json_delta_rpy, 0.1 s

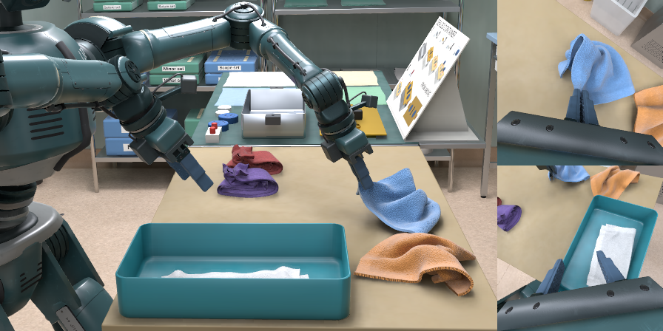R 359 3 177, 34 46 -82, 82 -57 2, 61. L 545 356 74, 33 29 -90, 67 -74 1, 4. Base. Camera 912 -1008 576, -39 86 -32, 91 40 -3

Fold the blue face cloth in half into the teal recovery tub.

{"left": {"position": {"x": -3.6, "y": -1.1, "z": 12.8}, "rotation": {"roll": -0.4, "pitch": 0.3, "yaw": -1.2}, "grip": 0.00}}
